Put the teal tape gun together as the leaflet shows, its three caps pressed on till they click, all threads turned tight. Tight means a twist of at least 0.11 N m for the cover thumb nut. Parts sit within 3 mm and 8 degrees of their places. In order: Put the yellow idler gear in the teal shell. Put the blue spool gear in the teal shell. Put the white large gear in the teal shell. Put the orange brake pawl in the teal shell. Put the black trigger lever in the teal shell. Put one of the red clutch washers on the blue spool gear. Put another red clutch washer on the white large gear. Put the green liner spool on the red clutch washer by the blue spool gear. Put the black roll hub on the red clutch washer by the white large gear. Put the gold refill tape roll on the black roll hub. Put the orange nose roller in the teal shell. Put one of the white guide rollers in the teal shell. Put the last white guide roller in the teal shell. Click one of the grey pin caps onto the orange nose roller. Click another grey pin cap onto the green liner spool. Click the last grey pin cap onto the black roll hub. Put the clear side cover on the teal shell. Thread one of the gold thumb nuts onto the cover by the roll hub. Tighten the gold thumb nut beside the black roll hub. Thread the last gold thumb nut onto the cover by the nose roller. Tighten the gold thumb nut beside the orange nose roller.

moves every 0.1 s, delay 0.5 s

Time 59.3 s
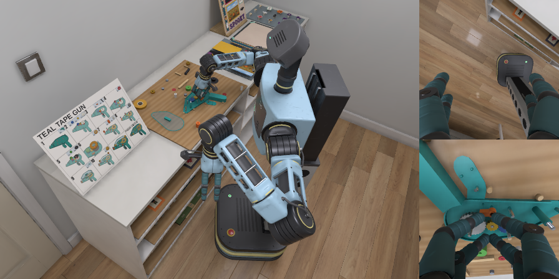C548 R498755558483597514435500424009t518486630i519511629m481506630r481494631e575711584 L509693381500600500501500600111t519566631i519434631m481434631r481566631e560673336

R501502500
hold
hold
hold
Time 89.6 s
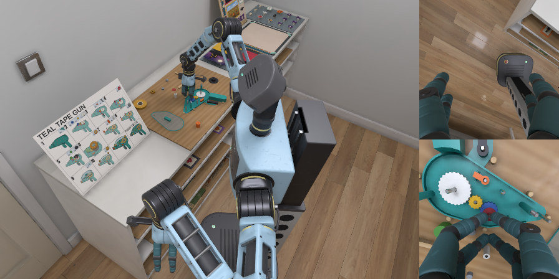C548 R484755556500600500480500402003t518491631i519510631m481505631r481493630e522643521 L481693330500600500503500600111t519566631i519434631m481434631r481566631e531673284

hold
hold
hold
Rr500511495
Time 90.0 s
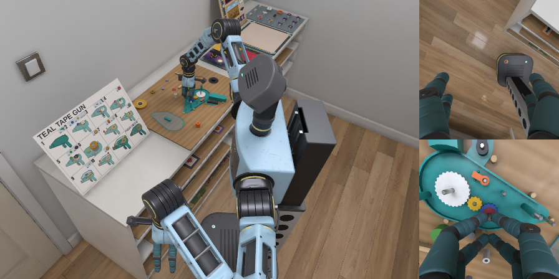C548 R484757556500600500480500402003t518491631i519510631m481505631r481493630e522645522 L481693330500600500503500600111t519566631i519434631m481434631r481566631e531673284

Rt500506497i500490495m500493496r500506496
Rt500500499i500498498m500503499r500498499
Rt500495500i500504500m500509501r500493501
Rt500494500i500505500m500509501r500493501
hold
Rt500498500
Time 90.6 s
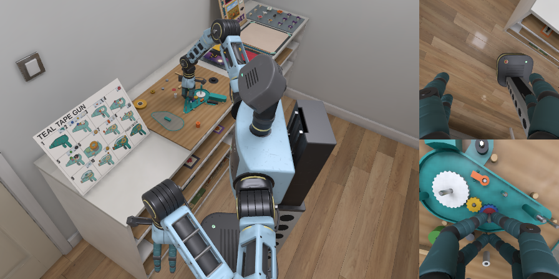C548 R484758556500600500480500402003t518491631i519510631m481505631r481493630e521645523 L481693330500600500503500600111t519566631i519434631m481434631r481566631e531673284

R500499499
R500495499
R500487499501500499500
R498478501501498499500i500499500
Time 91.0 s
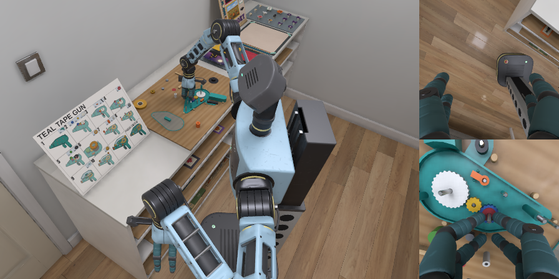C548 R484758556500600500480500402012t518486631i519514631m481513631r481487631e521645523 L481693330500600500503500600111t519566631i519434631m481434631r481566631e531673284

R495471504500494499500
R487472509500485500500t500499500i500501500m500502500r500498500
R477478516500474500500
R468487521500464500500
R463494525500458500500
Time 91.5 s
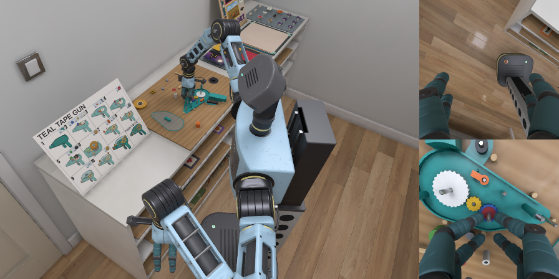C548 R483756556500600500480500402014t518485631i519515631m481514631r481486631e522643521 L481693330500600500503500600111t519566631i519434631m481434631r481566631e531673284

R462499526500457500500
R463503525500459500500
R468508522500464501500
R474512518500470501500
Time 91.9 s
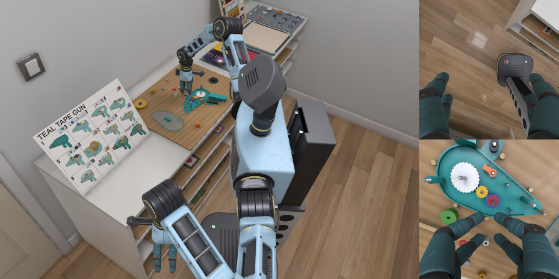C548 R478747559501600501500501400015t518484631i519515631m481516631r481484631e523644522 L481693330500600500503500600111t519566631i519434631m481434631r481566631e531673284

R481514513500478501500
R488515508501486501500
R494512504501492501500
hold
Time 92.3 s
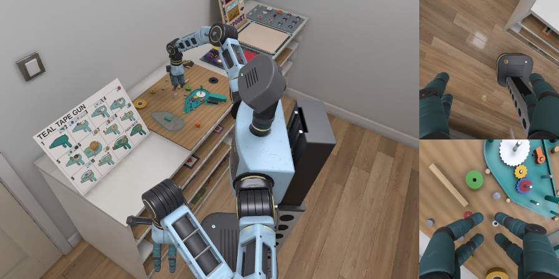C548 R465747568501600500547499412015t518484631i519516631m481516631r481484631e517657528 L481693330500600500503500600111t519566631i519434631m481434631r481566631e531673284

hold
hold
hold
R501507500
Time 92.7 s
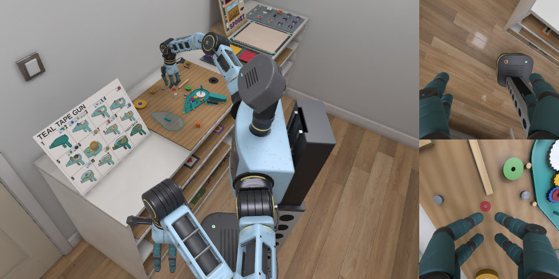C548 R459752572501600500567499426015t518484631i519516631m481516631r481484631e512666528 L481693330500600500503500600111t519566631i519434631m481434631r481566631e531673284

R502515500499500501500
R502519501
R502519501
R502514500
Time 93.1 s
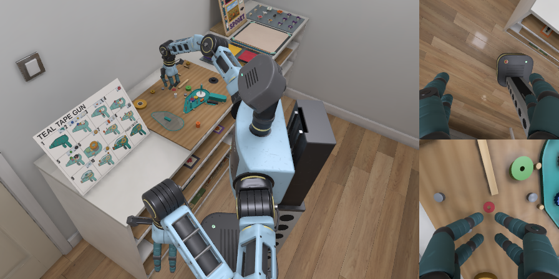C548 R458753573501600501569500428015t518484631i519516631m481516631r481484631e512666528 L481693330500600500503500600111t519566631i519434631m481434631r481566631e531673284

R501509499
R501504499
hold
hold
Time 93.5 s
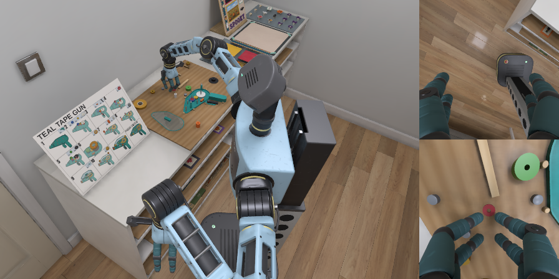C548 R459759573500600500569500428015t518484631i519516631m481516631r481484631e511670529 L481693330500600500503500600111t519566631i519434631m481434631r481566631e531673284

hold
hold
hold
hold
